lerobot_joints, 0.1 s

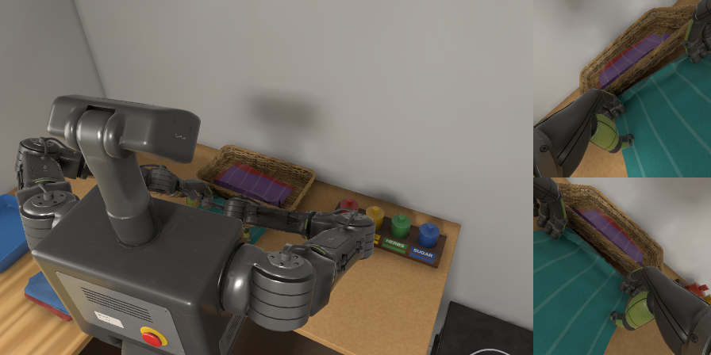R joints 61 15 -96 99 21 -83 98, 454 24 20, 3 5 -100, 100 -7 3, 43, tips 15 18 124, 21 76 125, 4 77 125, -13 77 122, -28 78 110. L joints 75 54 -110 106 29 -40 75, 487 214 19, 1 -5 -100, -98 20 -2, 44, tips 15 -18 125, 21 -76 125, 4 -76 125, -13 -77 122, -27 -78 109. Torso joints 455. Base. Camera -302 -354 971, 69 29 -66, 35 -93 -5
{"right_j1.pos": 61.3, "right_j2.pos": 15.1, "right_j3.pos": -96.1, "right_j4.pos": 99.5, "right_j5.pos": 21.0, "right_j6.pos": -82.6, "right_j7.pos": 98.2, "right_grip.pos": 45, "right_thumb_x.pos": 15.0, "right_thumb_y.pos": 17.8, "right_thumb_z.pos": 124.5, "right_index_x.pos": 20.9, "right_index_y.pos": 75.9, "right_index_z.pos": 125.1, "right_middle_x.pos": 3.9, "right_middle_y.pos": 76.6, "right_middle_z.pos": 125.3, "right_ring_x.pos": -12.7, "right_ring_y.pos": 77.0, "right_ring_z.pos": 121.8, "right_little_x.pos": -28.0, "right_little_y.pos": 78.2, "right_little_z.pos": 109.6, "left_j1.pos": 74.8, "left_j2.pos": 54.2, "left_j3.pos": -109.9, "left_j4.pos": 106.1, "left_j5.pos": 29.0, "left_j6.pos": -40.2, "left_j7.pos": 74.7, "left_grip.pos": 45, "left_thumb_x.pos": 14.9, "left_thumb_y.pos": -17.6, "left_thumb_z.pos": 124.5, "left_index_x.pos": 21.2, "left_index_y.pos": -76.4, "left_index_z.pos": 125.3, "left_middle_x.pos": 4.2, "left_middle_y.pos": -76.0, "left_middle_z.pos": 125.1, "left_ring_x.pos": -12.6, "left_ring_y.pos": -77.0, "left_ring_z.pos": 121.5, "left_little_x.pos": -27.1, "left_little_y.pos": -78.5, "left_little_z.pos": 109.5, "t1.pos": 455.3, "forward.pos": 0.0, "left.pos": 0.0, "turn_left.pos": 0.0}

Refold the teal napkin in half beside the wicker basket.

{"right_j1.pos": 61.1, "right_j2.pos": 15.1, "right_j3.pos": -96.2, "right_j4.pos": 99.1, "right_j5.pos": 20.7, "right_j6.pos": -82.3, "right_j7.pos": 98.2, "right_grip.pos": 45, "right_thumb_x.pos": 15.1, "right_thumb_y.pos": 17.6, "right_thumb_z.pos": 124.5, "right_index_x.pos": 20.9, "right_index_y.pos": 75.9, "right_index_z.pos": 125.1, "right_middle_x.pos": 4.0, "right_middle_y.pos": 76.6, "right_middle_z.pos": 125.3, "right_ring_x.pos": -12.7, "right_ring_y.pos": 77.2, "right_ring_z.pos": 121.8, "right_little_x.pos": -27.9, "right_little_y.pos": 78.4, "right_little_z.pos": 109.6, "left_j1.pos": 74.4, "left_j2.pos": 54.0, "left_j3.pos": -109.8, "left_j4.pos": 105.7, "left_j5.pos": 28.7, "left_j6.pos": -40.1, "left_j7.pos": 74.8, "left_grip.pos": 46, "left_thumb_x.pos": 15.0, "left_thumb_y.pos": -18.3, "left_thumb_z.pos": 124.6, "left_index_x.pos": 21.2, "left_index_y.pos": -76.4, "left_index_z.pos": 125.3, "left_middle_x.pos": 4.3, "left_middle_y.pos": -76.0, "left_middle_z.pos": 125.0, "left_ring_x.pos": -12.5, "left_ring_y.pos": -77.3, "left_ring_z.pos": 121.5, "left_little_x.pos": -27.0, "left_little_y.pos": -78.5, "left_little_z.pos": 109.5, "t1.pos": 455.2, "forward.pos": 0.0, "left.pos": 0.0, "turn_left.pos": 0.0}
